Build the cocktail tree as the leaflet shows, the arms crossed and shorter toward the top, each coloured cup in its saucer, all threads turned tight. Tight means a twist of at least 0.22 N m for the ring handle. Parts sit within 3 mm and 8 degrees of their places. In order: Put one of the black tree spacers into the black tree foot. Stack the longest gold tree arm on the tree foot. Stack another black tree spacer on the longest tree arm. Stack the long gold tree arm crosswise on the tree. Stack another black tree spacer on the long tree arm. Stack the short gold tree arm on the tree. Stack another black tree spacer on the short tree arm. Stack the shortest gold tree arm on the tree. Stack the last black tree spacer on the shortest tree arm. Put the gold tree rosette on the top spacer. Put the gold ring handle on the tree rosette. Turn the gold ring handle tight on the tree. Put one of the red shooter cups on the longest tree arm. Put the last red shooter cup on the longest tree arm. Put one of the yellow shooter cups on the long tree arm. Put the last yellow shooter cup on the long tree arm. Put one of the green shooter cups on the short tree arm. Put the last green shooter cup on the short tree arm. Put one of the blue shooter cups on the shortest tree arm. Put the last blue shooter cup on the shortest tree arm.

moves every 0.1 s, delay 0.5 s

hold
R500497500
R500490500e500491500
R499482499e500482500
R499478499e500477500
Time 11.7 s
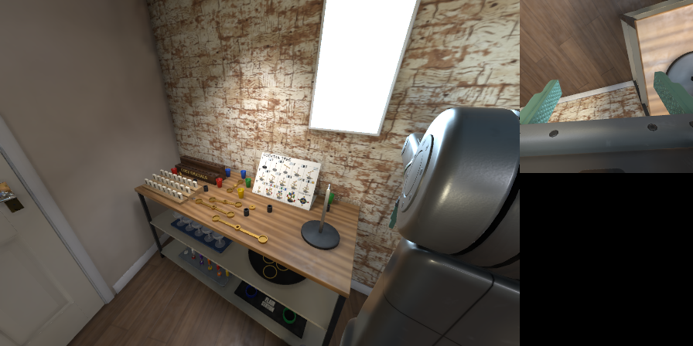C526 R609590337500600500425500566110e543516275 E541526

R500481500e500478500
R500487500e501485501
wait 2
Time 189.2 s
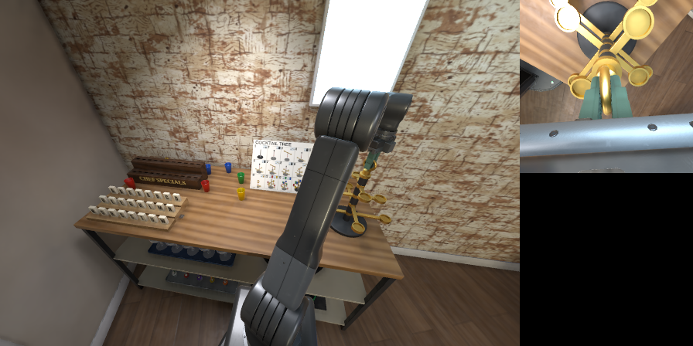C535 R610596394499600500597501522009e543527330 E509536

R499498499500502500500
hold
hold
R499498499500499500540
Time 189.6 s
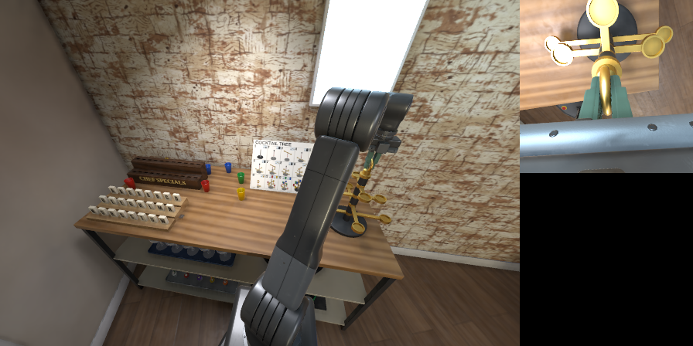C535 R610596393499600500591501458009e544527330 E509536

R499498499500499500540
R499498499500500500540
R499498499500500500540
R499498499500500500540
R498500499500500500529
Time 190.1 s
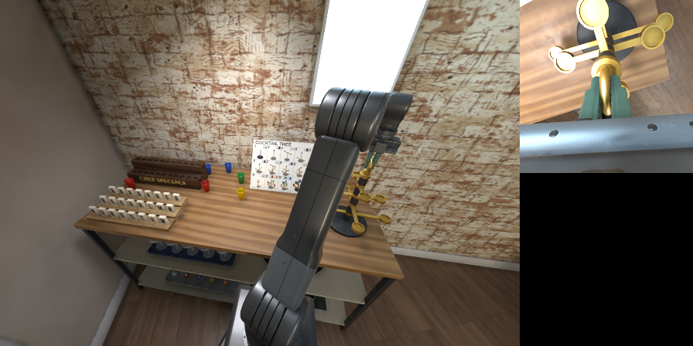C535 R610596394499600500590501456009e544527330 E509536

R498500499
hold
hold
hold
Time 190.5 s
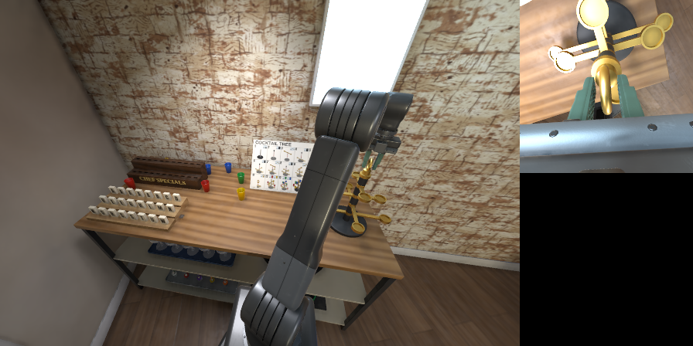C535 R610596394499600500590501457047e544527330 E509536

hold
hold
R499499499500496500500
R499499499500478500500
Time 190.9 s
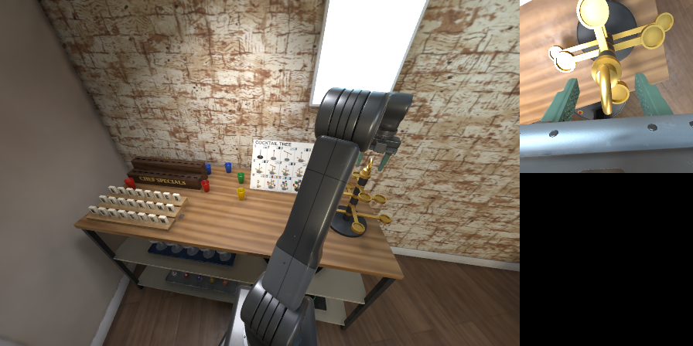C535 R610596394499600500590501457065e544527330 E509536

R499499499500459500500
R499499499501449500500
R499499499501447500500
R499498498500447500500
R498499499500447500500
R498499499500447500500
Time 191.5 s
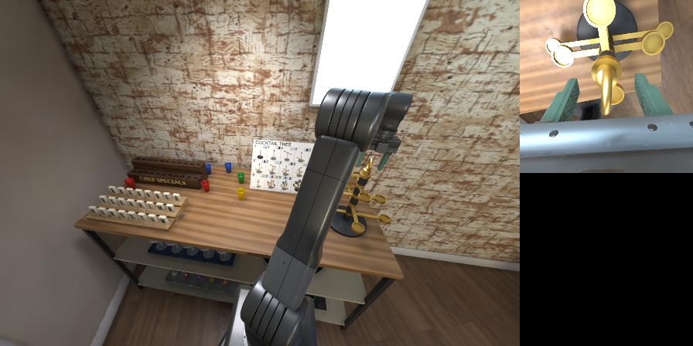C535 R610596394499600499599501486065e544527330 E509536

R499499499500447500500
R499499499500446500500
R499499499501446500500
R499499499501447500500
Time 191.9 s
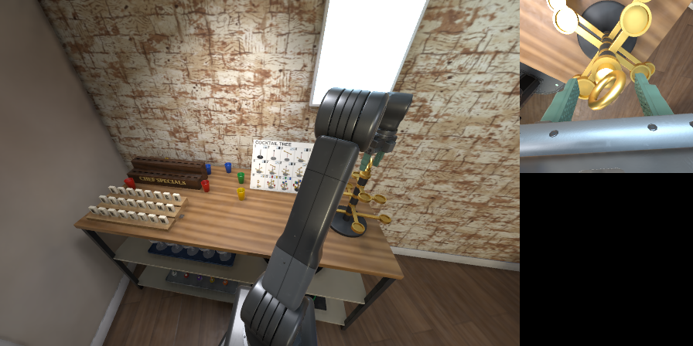C535 R610596394500600499580501561065e544527330 E509536

R499499498500447500500
R499499499500447500500
R499499499500447500500
R499499499500447500500
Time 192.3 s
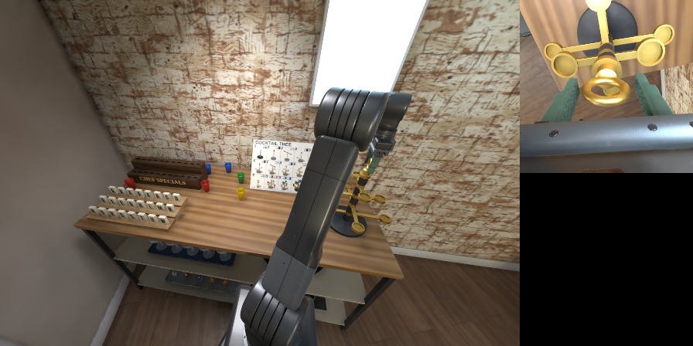C535 R610596394500600500512500599065e543527330 E509536

R498499499500447500500
R498499499500447500500
R499499499500447500500
R499499499500447500500
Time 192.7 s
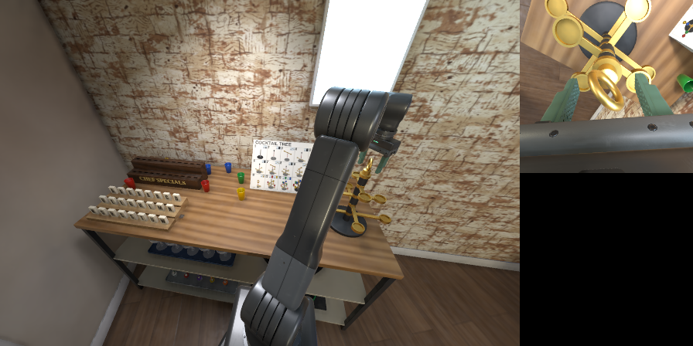C535 R610596394500600500439500579065e543527330 E509536

R499499499501447500500
R498499499501446500500
R499499499500446500500
R499499499500447499500
